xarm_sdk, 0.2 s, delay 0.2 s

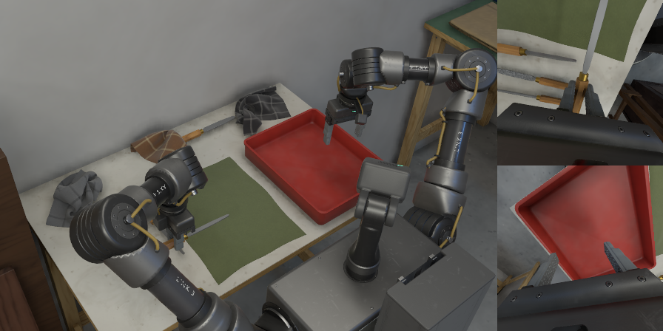R 428 -334 143, 5 0 -100, 26 96 1, 86. L 421 206 96, 0 0 -100, -100 4 0, 19. Base. Camera -379 658 1212, 56 -46 -69, -61 -79 3
right.set_servo_cartesian([428.1, -334.2, 142.9, 179.4, 2.7, 164.6])
right.set_gripper_position(666)
left.set_servo_cartesian([420.8, 206.3, 95.5, 179.9, -0.1, -92.4])
left.set_gripper_position(150)
base.move(0.0, 0.0, 0.0)

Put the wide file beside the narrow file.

right.set_servo_cartesian([471.8, -299.4, 146.2, 180.0, 4.2, 181.8])
right.set_gripper_position(604)
left.set_servo_cartesian([443.2, 126.6, 88.3, 180.2, -0.2, -91.7])
left.set_gripper_position(1)
